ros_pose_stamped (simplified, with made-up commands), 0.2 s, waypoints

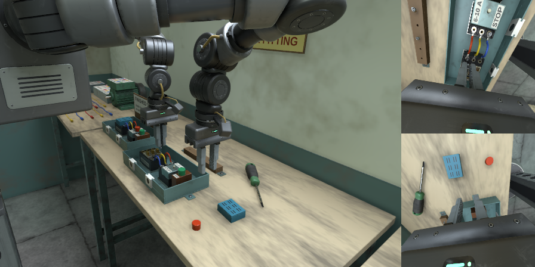R 368 -278 937, 0 0 -100, -100 6 0, 26. L 380 -32 919, 1 0 -100, -100 7 -1, 8. Camera -48 -738 1272, 60 71 -36, 77 -64 2
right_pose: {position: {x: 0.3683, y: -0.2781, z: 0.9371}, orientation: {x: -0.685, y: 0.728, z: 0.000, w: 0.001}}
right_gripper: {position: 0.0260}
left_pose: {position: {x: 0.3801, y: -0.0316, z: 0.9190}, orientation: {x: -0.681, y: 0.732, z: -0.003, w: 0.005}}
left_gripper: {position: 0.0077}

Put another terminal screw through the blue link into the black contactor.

right_pose: {position: {x: 0.3687, y: -0.2780, z: 0.9368}, orientation: {x: -0.685, y: 0.728, z: 0.000, w: 0.001}}
left_pose: {position: {x: 0.3509, y: -0.0319, z: 0.9079}, orientation: {x: -0.681, y: 0.732, z: 0.000, w: 0.003}}
left_gripper: {position: 0.0000}
